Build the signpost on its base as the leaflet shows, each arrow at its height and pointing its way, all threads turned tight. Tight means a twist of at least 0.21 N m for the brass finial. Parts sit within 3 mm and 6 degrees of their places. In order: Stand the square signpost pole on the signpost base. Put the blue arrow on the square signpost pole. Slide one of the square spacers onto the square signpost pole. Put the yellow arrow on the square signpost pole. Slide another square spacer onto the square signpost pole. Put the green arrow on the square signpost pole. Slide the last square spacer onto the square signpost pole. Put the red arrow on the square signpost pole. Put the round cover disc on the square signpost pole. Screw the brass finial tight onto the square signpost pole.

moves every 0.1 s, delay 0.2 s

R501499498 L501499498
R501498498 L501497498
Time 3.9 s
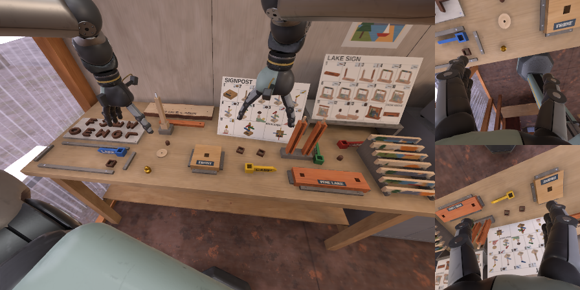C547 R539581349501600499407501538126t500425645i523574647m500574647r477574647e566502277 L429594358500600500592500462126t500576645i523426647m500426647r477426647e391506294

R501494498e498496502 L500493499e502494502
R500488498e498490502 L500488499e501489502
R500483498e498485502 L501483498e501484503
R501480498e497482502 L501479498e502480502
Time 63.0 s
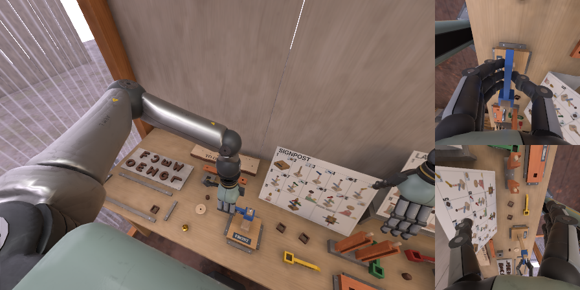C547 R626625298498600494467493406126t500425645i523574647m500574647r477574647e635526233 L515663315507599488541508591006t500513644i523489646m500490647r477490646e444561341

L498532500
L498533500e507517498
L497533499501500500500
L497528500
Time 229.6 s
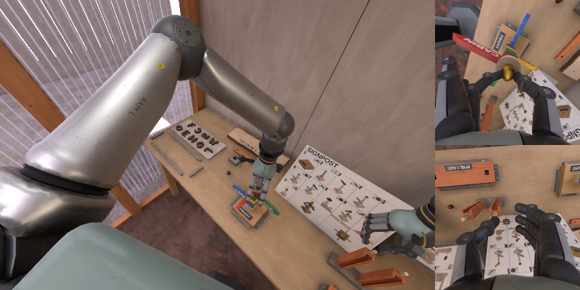C547 R618641280481598494431491572027t500477645i523521647m500522647r477522647e643549215 L544648332498600498559503581015t500518644i523411640m500485645r477419644e484529328

L499500500500558499500e502505501
L499500500500558500500e502505501
L499500500501558500500e501505501
L499500500501558499500e501501500
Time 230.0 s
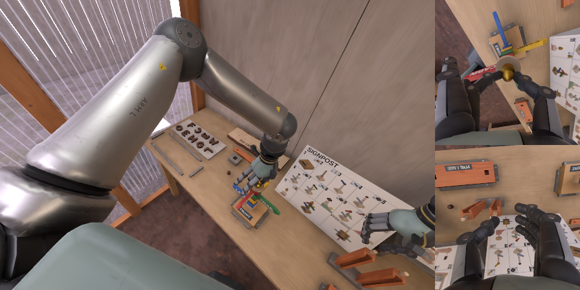C547 R618641280481598494431491572027t500477645i523521647m500522647r477522647e643549215 L544648332497600499598503518015t500518644i523411640m500485645r477421645e484529328

L499500499500557499500e502497498
L499500499500558499500e501499499
L499500500500558499500e501499499
L499500500500558500500
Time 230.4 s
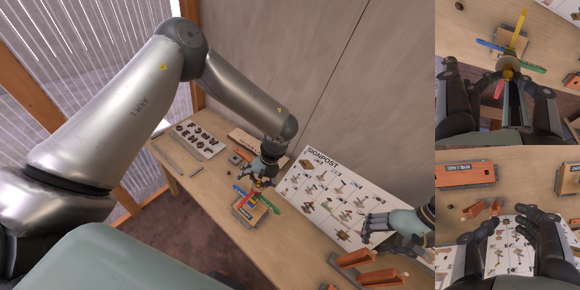C547 R618641280481598494431491572027t500477645i523521647m500522647r477522647e643549215 L544648332498600502577503436015t500518644i523411640m500485645r477421645e484529328

L499499500500558500500
L499499499500557499500
L499499499500548499500
L499499500500538500500e509490490
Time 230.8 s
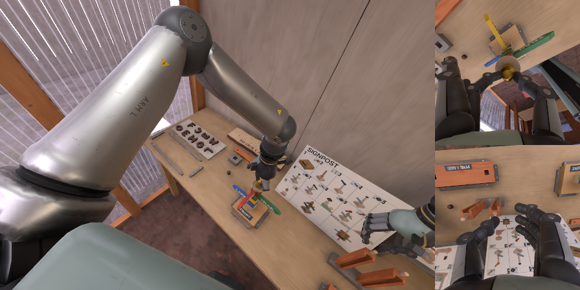C547 R618641280481598494431491572027t500477645i523521647m500522647r477522647e643549215 L544649332499600503500503400015t500518644i523411640m500485645r477421645e486525326

L499499500500523500500
Lt500489496m500515494r500502501
Lt500491497i500501500m500513496
Lt500490496m500513495
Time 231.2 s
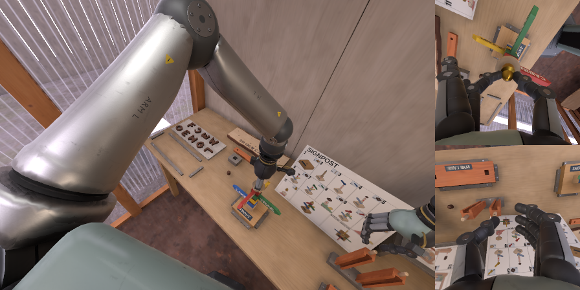C547 R618641280481598494431491572027t500477645i523521647m500522647r477522647e643549215 L544649332501600502455502411015t500518644i523411640m500485645r477421645e489521322

Lt500491497r500501500
Lt500496499i500499500m500505498r500499500
Lt500501500m500500499
Lm500499500
L498499499t500501500
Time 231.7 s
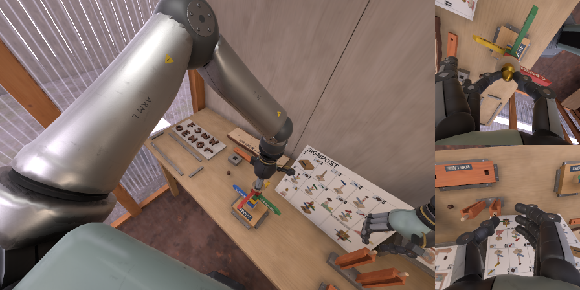C547 R618641280481598494431491572027t500477645i523521647m500522647r477522647e643549215 L544649332501600502455502411016t500518644i523411640m500484646r477422645e489521322

Lt500501500m500499500
Lt500502500m500498500
Lt500504500m500497500
hold
hold
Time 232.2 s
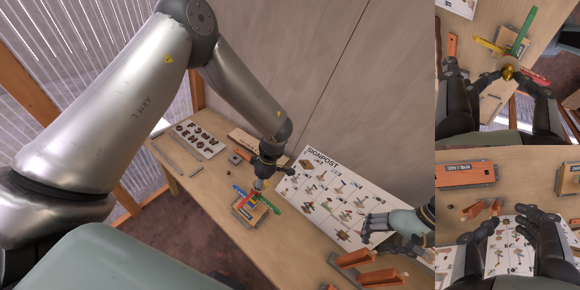C547 R618642280481598494431491572027t500477645i523521647m500522647r477522647e643549215 L544649332501600502455502411021t500520645i523411640m500482646r477422645e489521322

Lt500500499m500500499
L499500499500490500500t500503500i500495497m500497500r500492496
L499500499500478500500i500494495m500496500r500484491
L498500500500464500500i500495496m500496501r500483489
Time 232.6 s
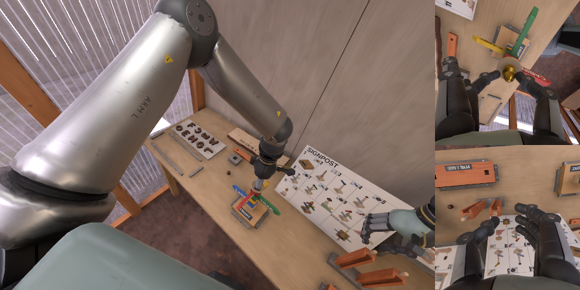C547 R618642280481598494431491572027t500477645i523521647m500522647r477522647e643549215 L544649332501600502455503411026t500523644i523412640m500480646r477422645e488521322

L498500500500453500500i500490492r500486490e491517513
L498501499500449500500r500490492e486528519
L497500499500448500500r500492494
L497500499500447500500i500493494
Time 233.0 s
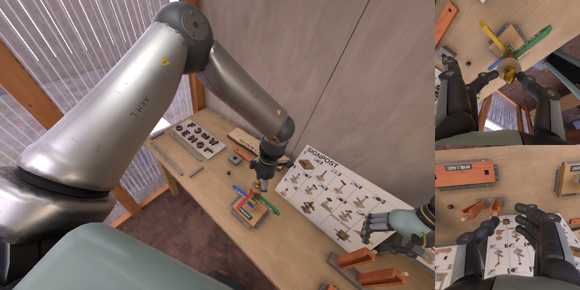C547 R618642280481598494431491572027t500477645i523521647m500522647r477522647e643549215 L544649332500600503504503400031t500526644i523409638m500476646r477406636e486525326

L498500499500447500500i500496496r500498498
L498500498500448501500i500496496
L498500499500447501500i500496496r500498498
L499500499500447500500i500496496
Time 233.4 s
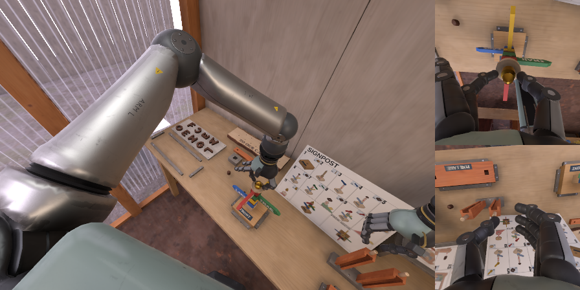C547 R618641280481598494431491572027t500477645i523521647m500522647r477522647e643549214 L544649332498600501581502441032t500526644i523401632m500476646r477399631e480536332

L498500499500447500500
L498500499500447501500
L498500499500447501500e500511502
L498500499501447500500i500496496
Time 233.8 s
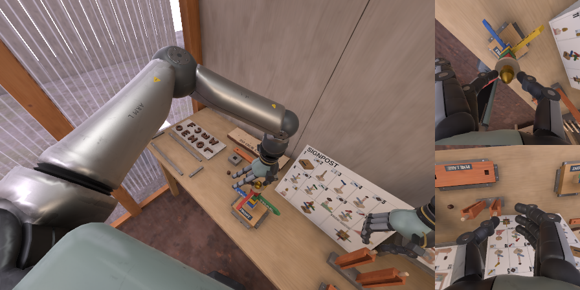C547 R618641280481598494431491572027t500477645i523521647m500522647r477522647e643549215 L544649332498600499598502517032t500526644i523402633m500476646r477399631e478544335

L499499498501448500500
L499499498500456500500
L498499500500465500500m500501500r500498498e500500500
L498500500500480500500t500496500m500504500
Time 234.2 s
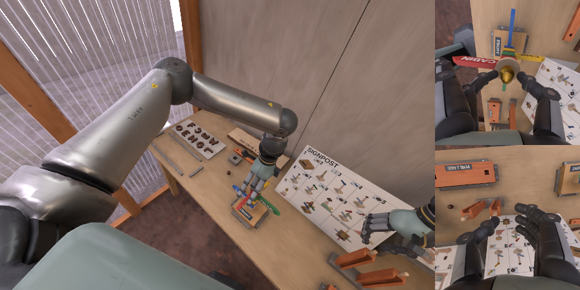C547 R618641280481598494431491572027t500477645i523521647m500522647r477522647e643549215 L544649332498600498565502576032t500526644i523402633m500476646r477399631e476548336

L499499499500493500500t500493500m500508500e504495498
Lt500490500m500505500r500498498
Lt500496500m500499500
Lt500498499i500496496m500507497r500498498
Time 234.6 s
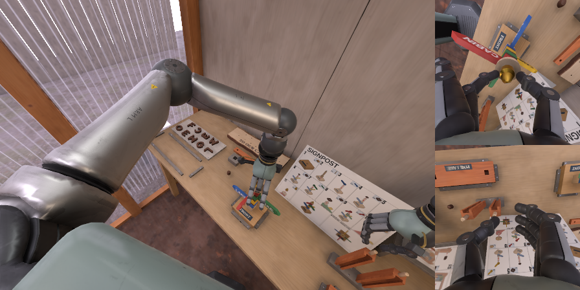C547 R618641280481598494431491572027t500477645i523521647m500522647r477522647e643549215 L544649332499600498535502594025t500522645i523402633m500480647r477399631e476547336

Lt500493497i500499499m500518493r500501501
Lt500487495i500502502m500527489r500504503
L499499499500501500500t500486494i500505503m500524490r500507505
L499500499500510500500t500487495i500505503m500519493r500507505
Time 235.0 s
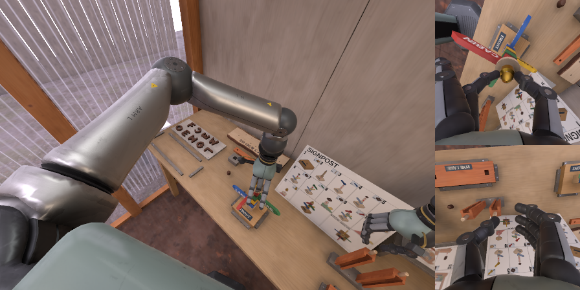C547 R618641280481598494431491572027t500477645i523521647m500522647r477522647e643549215 L544649332499600498536502593022t500521645i523403634m500482646r477401632e476547336

L498502499500522500500t500491497i500503502m500509497r500507505
L498501500500536500500t500491497i500506504m500511497r500507504
L498501501500548500500t500490497i500507504m500513496r500506504
L499501500500554499500t500489496i500505503m500515495r500505503
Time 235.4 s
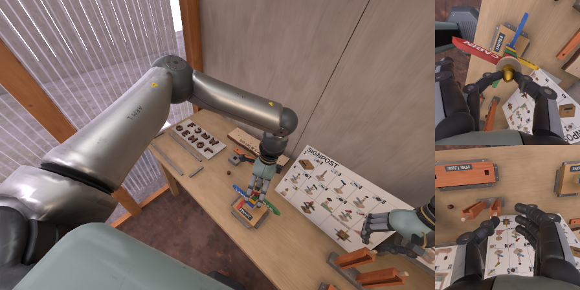C547 R618641280481598494431491572027t500477645i523521647m500522647r477522647e643549215 L544648332498600498555503583016t500519644i523408637m500485645r477409638e477544336

L499501500500555499500t500488496i500504502m500516494r500505503
L498501500500555500500t500487495i500505502m500518493e511485492
L499501500500555500500
L499500500500546499500t500486494i500506503m500519492r500503502
